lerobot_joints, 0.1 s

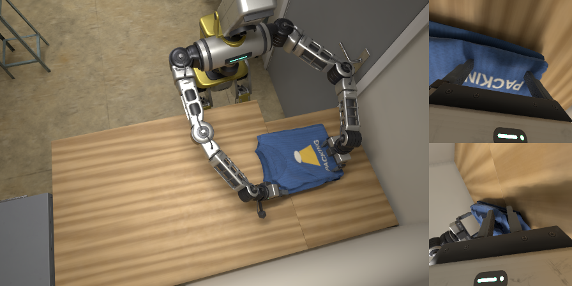R joints 74 7 -92 30 -39 52 9, 638 15 48, 19 79 -59, -14 -57 -81, 28. L joints 81 37 -86 62 -96 85 108, 568 284 58, 1 0 -100, 99 -12 1, 110. Torso joints 374. Base. Camera 748 -375 1223, -34 16 -93, 36 93 3
{"right_j1.pos": 74.4, "right_j2.pos": 7.2, "right_j3.pos": -91.5, "right_j4.pos": 29.7, "right_j5.pos": -38.9, "right_j6.pos": 51.7, "right_j7.pos": 9.4, "right_grip.pos": 25, "left_j1.pos": 81.1, "left_j2.pos": 37.2, "left_j3.pos": -86.0, "left_j4.pos": 61.9, "left_j5.pos": -95.8, "left_j6.pos": 84.7, "left_j7.pos": 107.6, "left_grip.pos": 100, "t1.pos": 374.4, "forward.pos": 0.0, "left.pos": 0.0, "turn_left.pos": 0.0}

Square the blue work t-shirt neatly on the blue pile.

{"right_j1.pos": 74.4, "right_j2.pos": 6.1, "right_j3.pos": -91.5, "right_j4.pos": 28.4, "right_j5.pos": -38.9, "right_j6.pos": 51.9, "right_j7.pos": 9.4, "right_grip.pos": 25, "left_j1.pos": 80.8, "left_j2.pos": 36.7, "left_j3.pos": -86.1, "left_j4.pos": 61.0, "left_j5.pos": -95.5, "left_j6.pos": 85.0, "left_j7.pos": 107.0, "left_grip.pos": 100, "t1.pos": 374.1, "forward.pos": 0.0, "left.pos": 0.0, "turn_left.pos": 0.0}
